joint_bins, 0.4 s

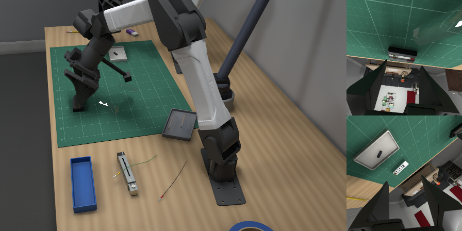R joints -27 -18 126 47 61 -5, 316 -339 118, 55 27 -79, 13 90 41, 75. L joints 49 31 85 40 120 47, 410 -18 44, 60 7 -80, -8 100 3, 75. Camera 314 953 660, -15 -80 -58, -99 14 6

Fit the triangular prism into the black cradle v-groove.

128 128 128 128 128 128 255 125 95 125 169 114 132 255
